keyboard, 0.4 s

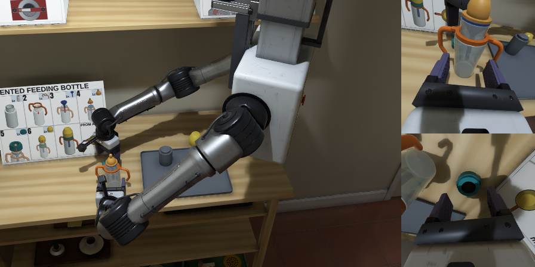R -302 1182 1206, 0 100 0, -77 0 64, 72. L -265 1188 1062, -8 14 99, 100 0 8, 70. Base. Camera 1253, 3 66 75, 100 -5 0

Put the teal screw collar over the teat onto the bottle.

R> f11 L> a2 f2 w11
